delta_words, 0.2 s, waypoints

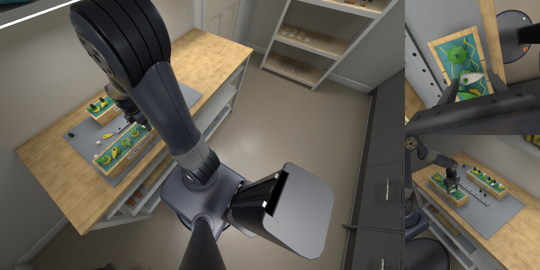R -291 569 359, 0 100 0, 81 0 -58, 67. Base. Camera 674, 0 88 47, 100 0 0

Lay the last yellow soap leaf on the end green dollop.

R up 8 B500500500
